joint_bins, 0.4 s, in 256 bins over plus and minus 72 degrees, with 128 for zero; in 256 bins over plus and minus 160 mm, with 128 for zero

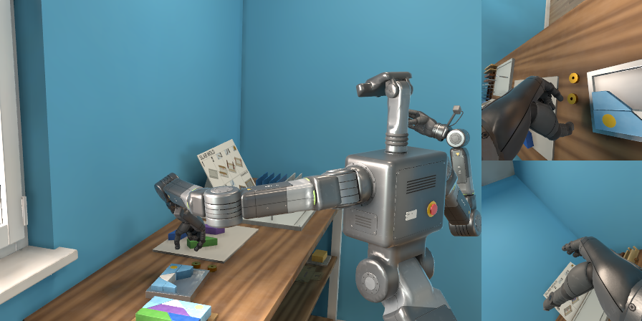R joints -1 42 75 135 -85 63 -106, 283 -399 461, 63 77 8, 73 -62 29, 96, tips 15 -12 123, 21 106 124, 4 106 125, -13 107 122, -28 104 102. L joints 77 70 -78 79 114 -81 -111, 457 428 79, 30 9 -95, 33 92 20, 30, tips 15 -16 124, 15 -78 125, 7 -44 74, -10 -40 66, -21 -40 59. Torso joints 298. Base. Camera -971 1384 736, 76 -62 -21, -63 -78 2

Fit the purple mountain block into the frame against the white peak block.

128 129 128 128 128 128 129 255 128 128 128 128 128 128 128 128 128 128 128 128 128 128 128 135 111 121 122 126 145 162 79 128 128 128 128 128 128 128 128 128 128 128 128 128 128 128 127 128 128 128
